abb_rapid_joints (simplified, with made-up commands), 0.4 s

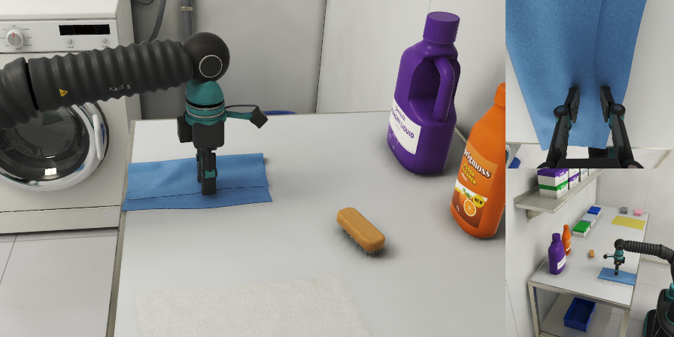R joints 79 16 70 -1 94 4, 162 -523 822, -1 1 -100, -99 -13 1, 30. Torso joints 141. Camera -672 -487 1396, 83 -12 -55, -13 -99 2
MoveAbsJ [78.6,16.2,70.0,-0.7,94.4,3.7], v10, fine, tool0;
g_MoveTo 29.5;
Set_torso [140.6];

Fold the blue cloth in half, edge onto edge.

MoveAbsJ [78.6,15.9,71.1,-0.8,93.1,3.8], v20, fine, tool0;
